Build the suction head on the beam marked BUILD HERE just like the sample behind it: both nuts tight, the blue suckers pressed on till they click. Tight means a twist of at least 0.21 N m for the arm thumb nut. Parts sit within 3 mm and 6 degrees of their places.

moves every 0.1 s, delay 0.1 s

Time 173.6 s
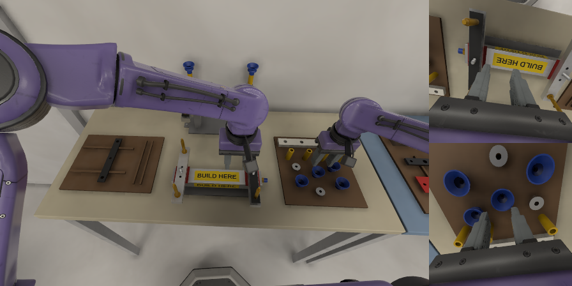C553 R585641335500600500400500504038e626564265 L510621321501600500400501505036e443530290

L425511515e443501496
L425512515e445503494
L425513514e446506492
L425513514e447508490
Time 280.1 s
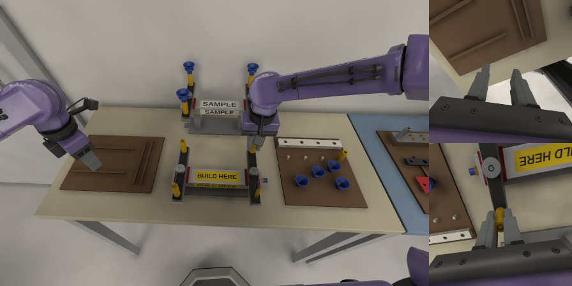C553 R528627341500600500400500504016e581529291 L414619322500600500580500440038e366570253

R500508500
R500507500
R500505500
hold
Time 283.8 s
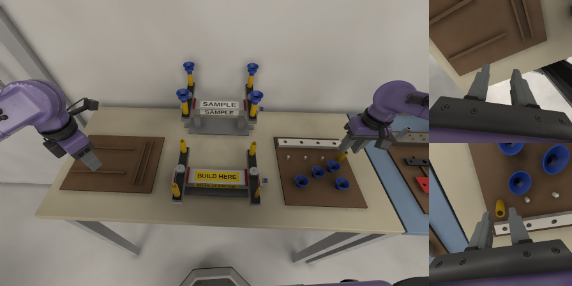C553 R609636345500600500400500504030e621550268 L414619322500600500580500440038e366570253

hold
R500505500
R500511500
R499520500
R500527500
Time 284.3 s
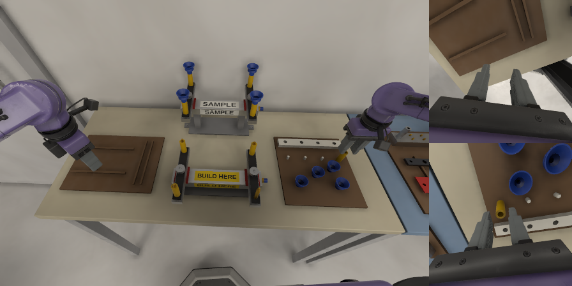C553 R609638345500600500400500504030e621550268 L414619322500600500580500440038e366570253

R500528500
R500523500e499509507
R500515500e500507504
hold
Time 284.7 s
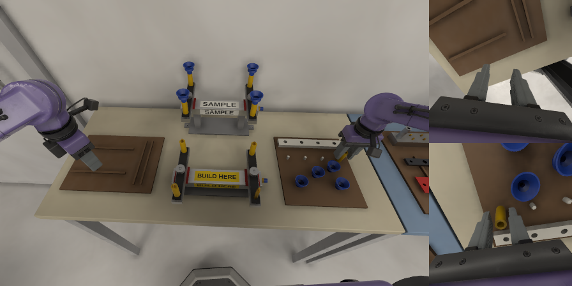C553 R608646345500600500400500504030e620552271 L414619322500600500580500440038e366570252

hold
hold
hold
R500500499500500500470
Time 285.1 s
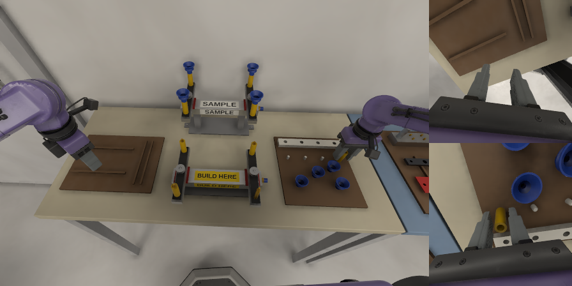C553 R609647345500600500400500504030e620553271 L414619322500600500580500440038e366570253

hold
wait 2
R500499500
R500493500
R499486500
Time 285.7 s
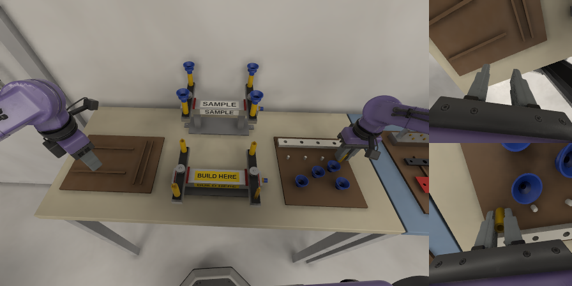C553 R609647345500600500400500504017e620553271 L414619322500600500580500440038e366570253

R499472500
R496460498
R487457494e502486485
R475462488e502486485
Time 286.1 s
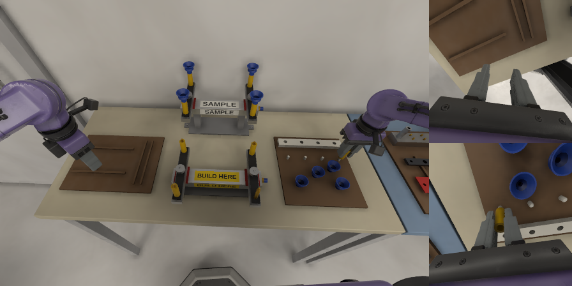C553 R608641345500600501400500504017e620551269 L414619322500600500580500440038e366570253

R459471480e500485486
R447476475e498483488
R439480471e495480491
R435481469e492478494
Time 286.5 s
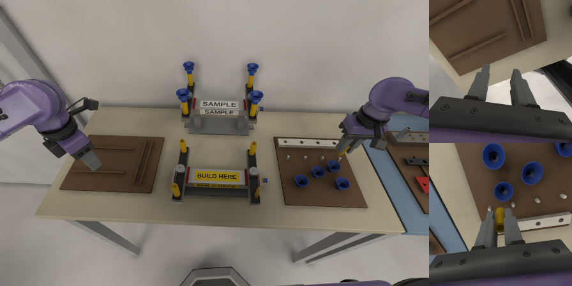C553 R598630340500600501400500504017e621546264 L413619322500600500580500440038e366570253

R434482468e488476498
R434482467e485475500
R434483467e482473503
R434483467e479472505
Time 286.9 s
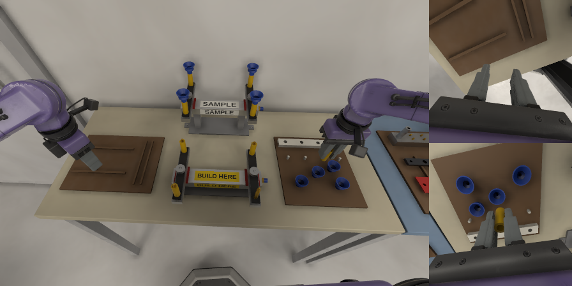C553 R579624331501600501400501504017e618539263 L414619322500600500580500440038e366570253

R433483468e475471508
R433483468e472471509
R433482468e468471510
R434483467e465472510
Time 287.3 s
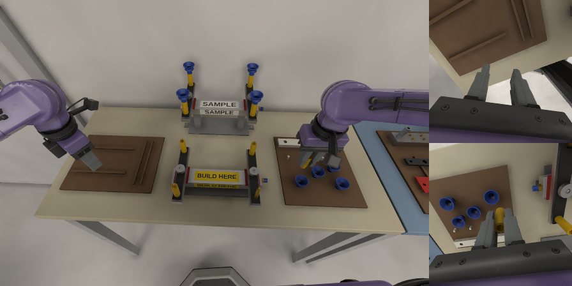C553 R559619322501600501400501504017e610530265 L414619322500600500580500440038e366570253

R434483468e463473510
R437484469e462475509
R444486473e465479508
R455489478499500501500e471484506
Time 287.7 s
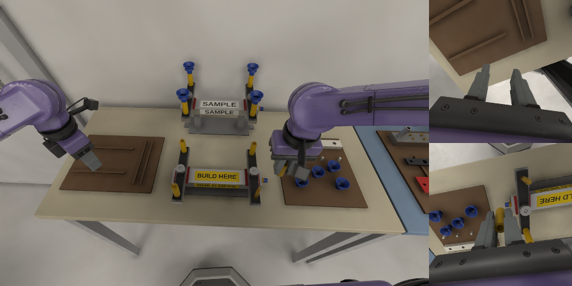C553 R539614312501600501400501504017e599521268 L414619322500600500580500440038e366570253

R470497485
R483503491
R492505496
R497504498
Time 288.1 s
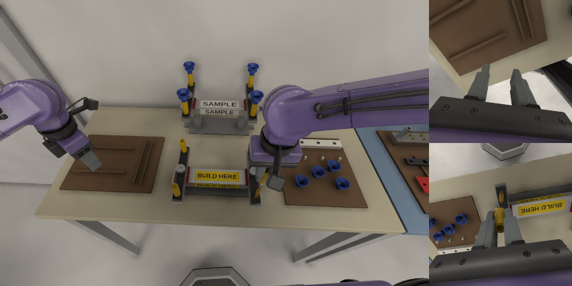C553 R528611307501600500400501504017e592517270 L414619322500600500580500440038e367570253

hold
hold
hold
hold
hold
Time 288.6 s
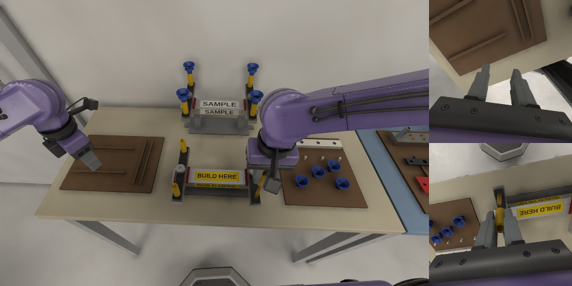C553 R527612306500600500400500504017e591517270 L414618322500600500580500440038e366570253

R500501499
R500502497
R500503495
R500504494
R500504493
R501504494
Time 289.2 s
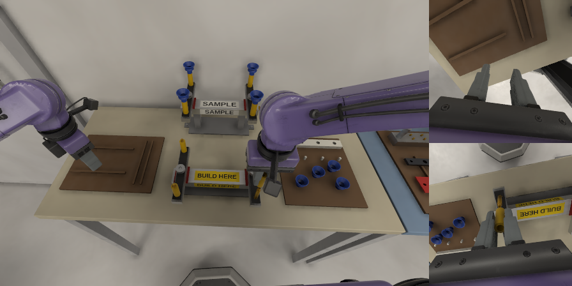C553 R527613305500600500400500504017e591517270 L414618322500600500580500440038e366570253

R501505495
R501506497
R500507499
R500507500
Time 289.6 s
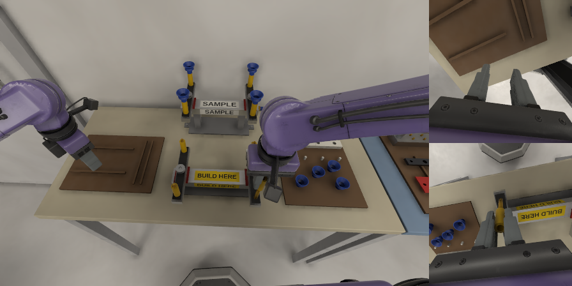C553 R527615303500600500400500504017e591517270 L414618322500600500580500440038e366570253

R500508500
R500508500
R500508500
R500508500
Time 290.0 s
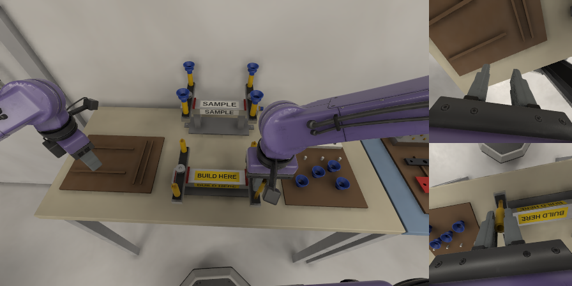C553 R527617303500600500400500504017e590517271 L414618322500600500580500440038e366570253

R500508500
R500508500e500503505
R500508499e500503506
R500507499
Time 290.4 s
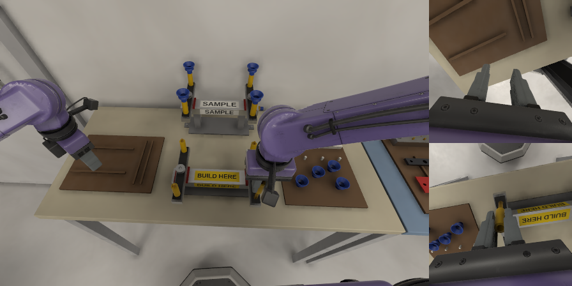C553 R527620303500600500400500504017e589517273 L414618322500600500580500440038e366570253

R500507500
R500508500
R500508500
R500508500
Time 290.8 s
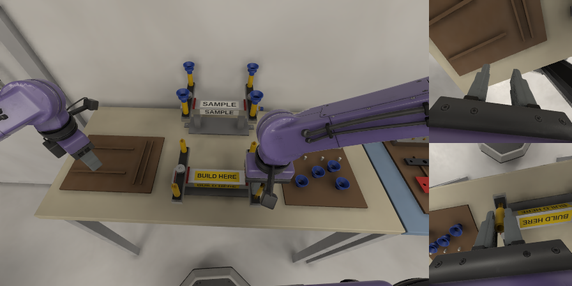C553 R527622303500600500400500504017e588518274 L414619322500600500580500440038e366570253

R500508500
R500508500
R500508500
R500507500
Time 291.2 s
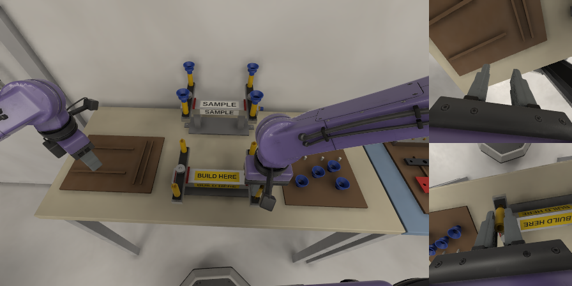C553 R527625303500600500400500504017e587518276 L414619322500600500580500440038e366570253

R500507500
R500507499
R500508500
R500508500
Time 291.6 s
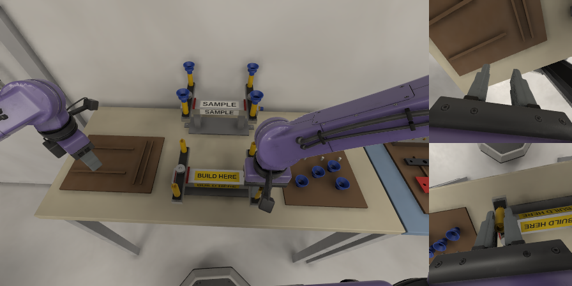C553 R527627303500600500400500504017e586519277 L414619322500600500580500440038e366570253

R501508500
R500508500
hold
R500503500
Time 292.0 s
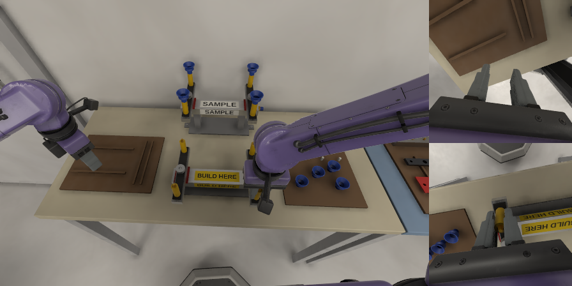C553 R527629303500600500400500504017e585519278 L414619322500600500580500440038e366570253

hold
hold
R500500500500500500514
R500500500500500500513
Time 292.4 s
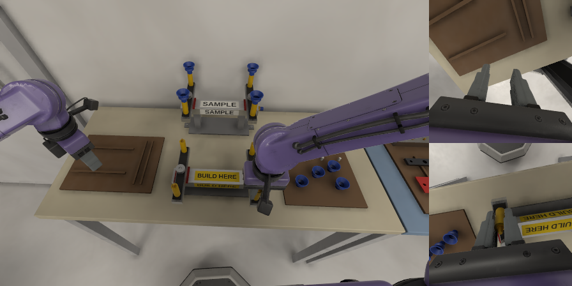C553 R527630303500600500400500504018e584519279 L414619322500600500580500440038e366570253

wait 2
R500497499
R500492499
R500481500e511498489
R501468500e517496482
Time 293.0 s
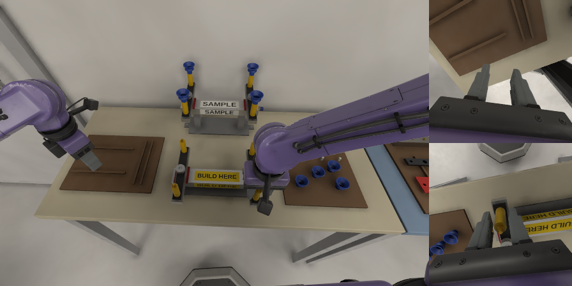C553 R527629303500600500400500504030e585519278 L414619322500600500580500440038e366570253

R504459502e522495476
R509456504e524496473
R518466507500500500503e525500477
R528484512e527507483
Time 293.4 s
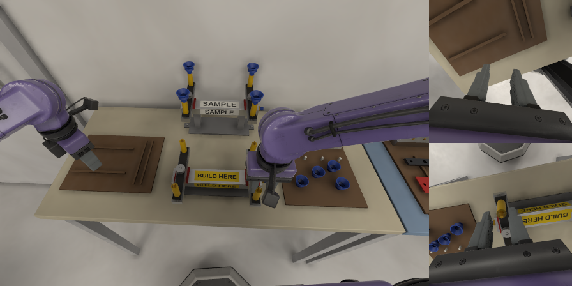C553 R528619304500600500400500504030e590518272 L414619322500600500580500440038e366570253

R538504517500500500508e529514491
R546521521e529520497
R550531523500500499504e530524500
R553537523e529527502
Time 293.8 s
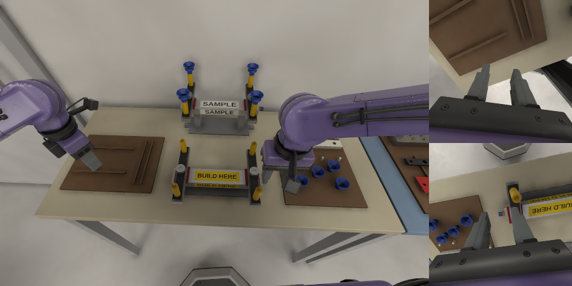C553 R537616308499600500400499504038e599521268 L414619322500600500580500440038e367570253

R553539523500500499505
R554539523
R551538522500500499503
R547534520e520526501
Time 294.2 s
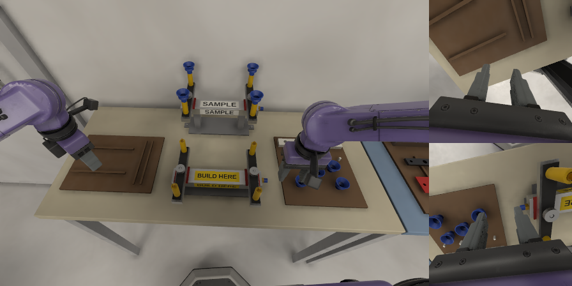C553 R553628315499600500400499504047e608530268 L414619322500600500580500440038e366570253

R537529515
R525524510
R513517505
R506511502
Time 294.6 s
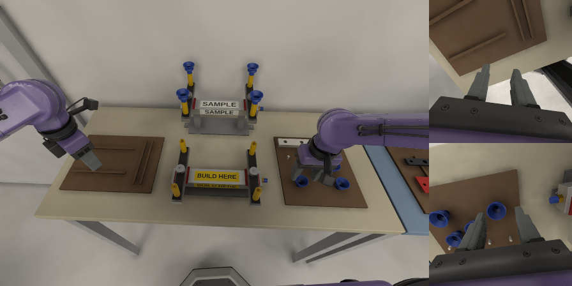C553 R565637320500600500400500504050e613537269 L413619322500600500580500440038e366570253

hold
hold
hold
R500500500
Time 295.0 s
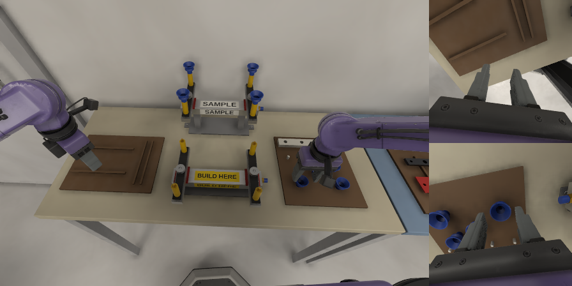C553 R567640321500600500400500504050e614538270 L414619322500600500580500440038e366570253

hold
R500502500
R500505500
R500512500
R500520500
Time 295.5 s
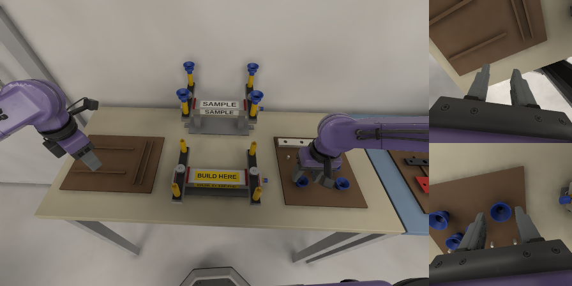C553 R567641321500600500400500504050e614538270 L414619322500600500580500440038e366570253

R499523500
R500522500e500510510
R500515500e501508506
Re503506502
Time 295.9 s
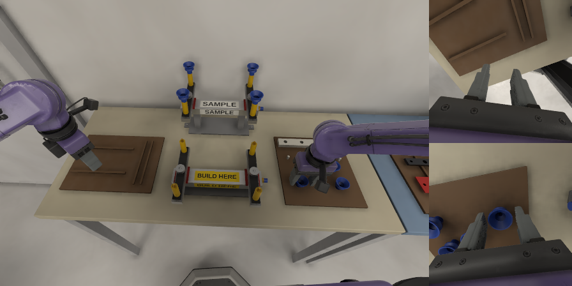C553 R567647321501600500400501504050e612540274 L414619322500600500580500440038e366570253

hold
hold
hold
hold
R500501500500500501460
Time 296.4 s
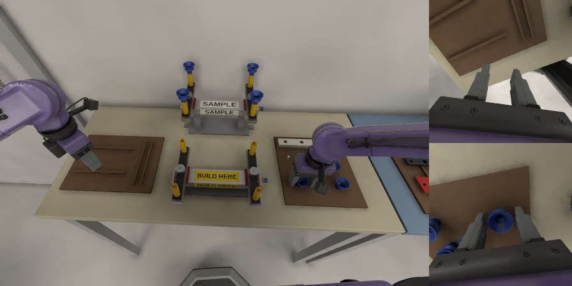C553 R567649321500600500400500504050e613541274 L414619322500600500580500440038e366570253

R500501500500500501460
R500500500500500500460
R500500499500500500490
R500496500500500500490
R500490500500500500490
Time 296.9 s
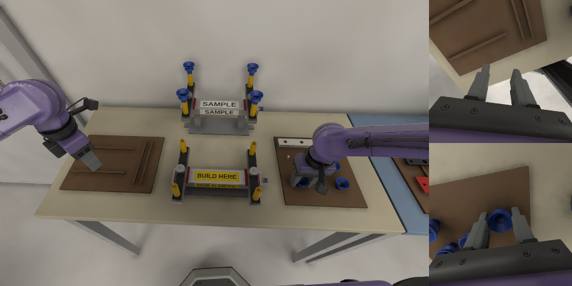C553 R567649321500600500400500504039e613541274 L414619322500600500580500440038e366570253

R499476500
R497460501
R490446502e498479480
R481437504e492475483
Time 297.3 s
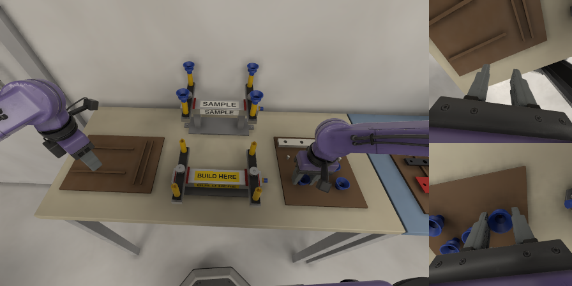C553 R567643321500600500400500504039e613539271 L413619322500600500580500440038e366570253

R468437507e483472493
R456442510e472470505
R444453514e461470518
R435465516e453474527
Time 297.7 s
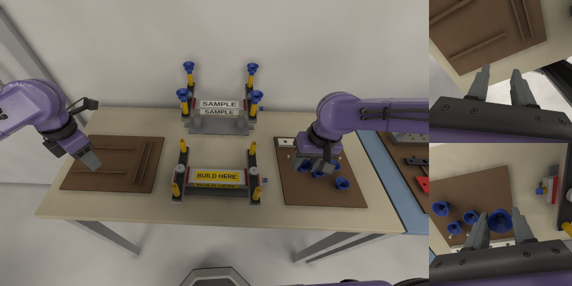C553 R559624323500600500400500505039e609531268 L413618322500600500580500440038e366570253

R428477517e447480533
R424486518e443486536
R422491518e441492536
R422494518e440496534
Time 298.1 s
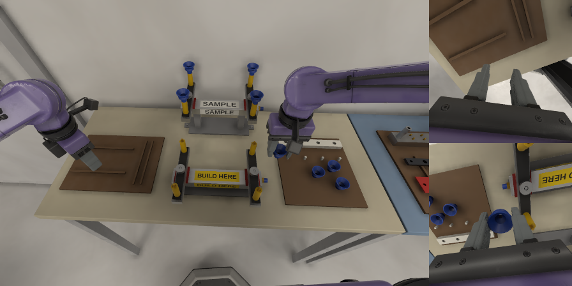C553 R539615328501600500400501505039e594523277 L414618322500600500580500440038e367570253

R422495518e439501531
R422495518e439505528
R422495518e438509525
R422495518e437513522
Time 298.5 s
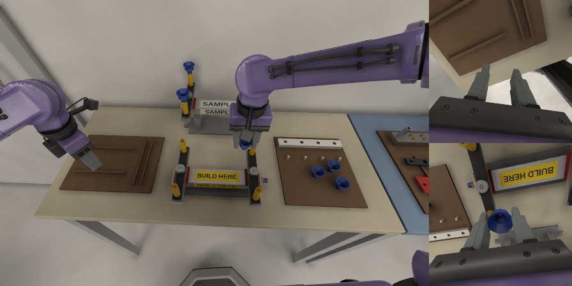C553 R516613334501600500400501505039e575523287 L414619322500600500580500440038e366570253

R422495518e436517519
R422495518e436521516
R426496517e438524513
R433499515e444526510
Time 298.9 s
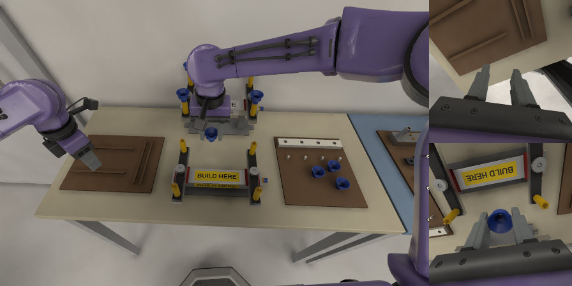C553 R493611340501600499400501505039e556527293 L414618322500600500580500440038e367570253

R448504512e456524507
R466510508e470520506
R482512505
hold
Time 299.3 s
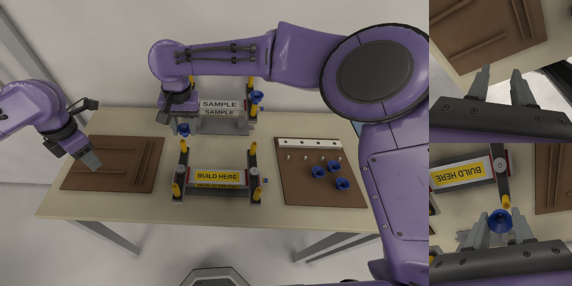C553 R475612344500600499400500504039e541535296 L414619322500600500580500440038e367570253

hold
R499502500
hold
hold
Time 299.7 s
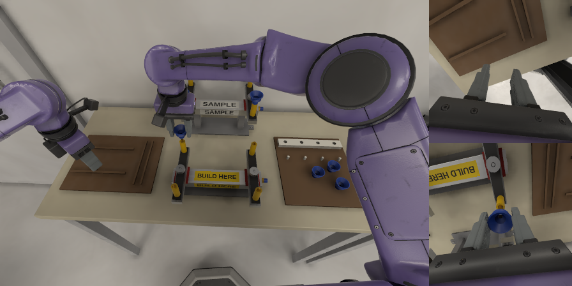C553 R473614344500600500400500504039e539536297 L414619322500600500580500440038e366570253

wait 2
R501501499
R501502498
R501503497
R500504497
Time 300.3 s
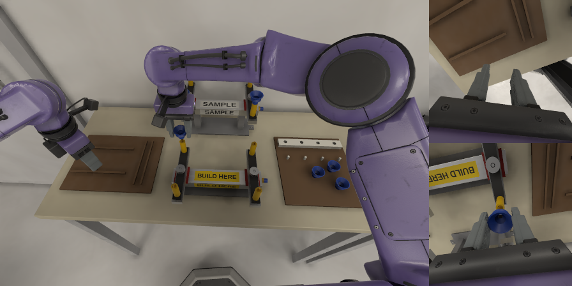C553 R473615344500600500400500504039e539536297 L414619322500600500580500440038e366570253

R500505498
R500506499
R500507500
R500507500
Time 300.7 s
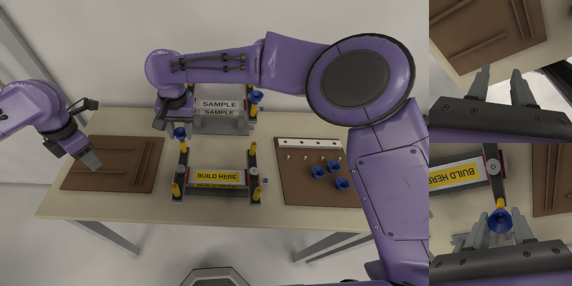C553 R473616343500600500400500504039e539536297 L414619322500600500580500440038e366570253

R500507500
R500508500
R500508500
R500506500
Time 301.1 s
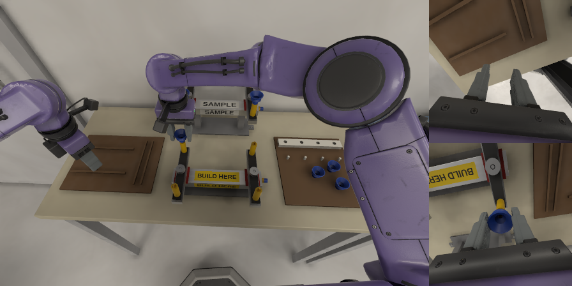C553 R473618344500600500400500504039e538537297 L414619322500600500580500440038e366570253

hold
R500503499
R500501499
R500499499
hold
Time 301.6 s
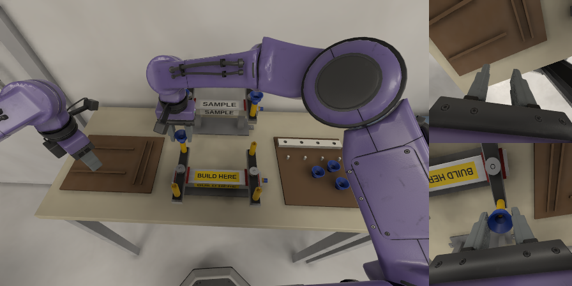C553 R473619344500600500400500504039e538538297 L414619322500600500580500440038e366570253

hold
hold
R500499499500500500514
R500499499500500500511
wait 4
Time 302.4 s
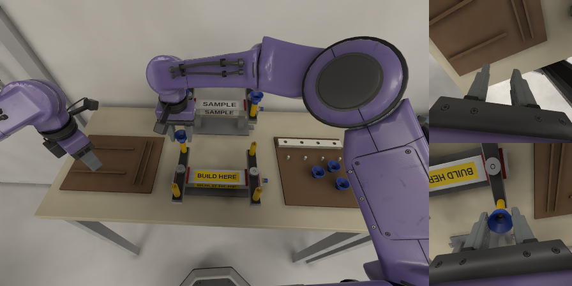C553 R473619343500600500400500504039e538537297 L414619322500600500580500440038e366570252

hold
hold
R500497501
R500491501
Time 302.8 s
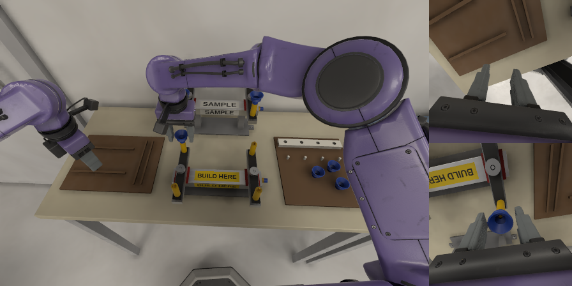C553 R473619343500600500400500504050e538537297 L414619322500600500580500440038e367570253

R500480500
R501467500
R506463499e510486493
R515467498e517484494
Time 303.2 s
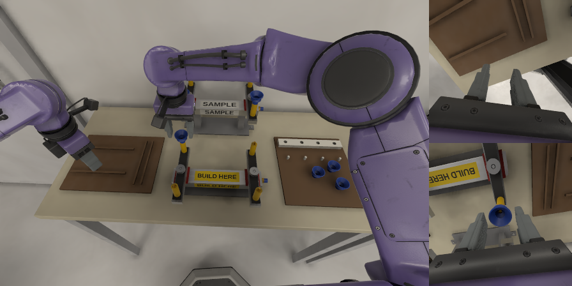C553 R473613343500600500400500504050e539535296 L414619322500600500580500440038e367570253

R530480496e529482495
R545493494e540481495
R558504493e550481494
R566510491e555484493
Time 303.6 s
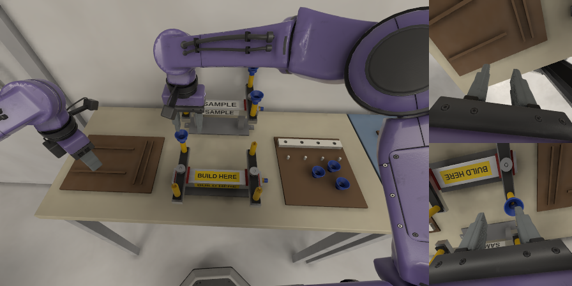C553 R482606342500600501400500505050e546530294 L414619322500600500580500440038e367570253

R570513491e558486491
R572514490e558490489
R572514490e557493487
R572514490e556496484
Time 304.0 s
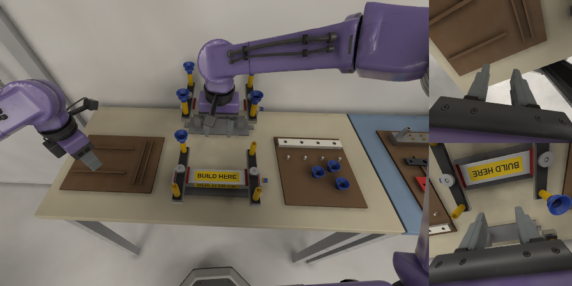C553 R503610340500600501400500504050e563525292 L414619322500600500580500440038e366570253

R572514490e556499482
R573514490e555502480
R573514490e554505479
R573514490e553508476
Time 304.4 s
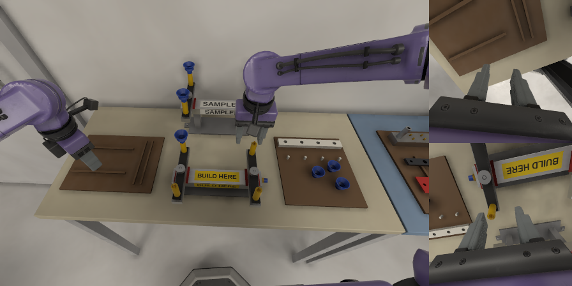C553 R525614337499600501400499504050e581524287 L414619322500600500580500440038e366570253

R572514491e552511474
R572514491e551515472
R572514491e549518470
R572514490e547520468
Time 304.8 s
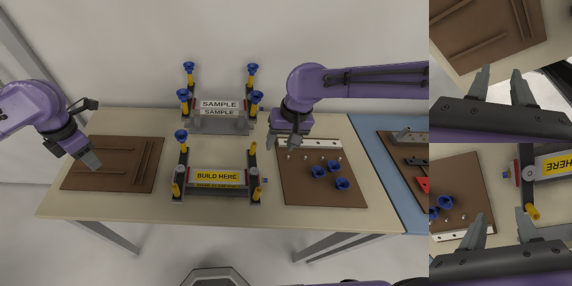C553 R547618334499600501400499504050e597527279 L414619322500600500580500440038e366570253

R573515490e545523466
R573515490e543526465
R567517491e537527468
R558521492e530527474
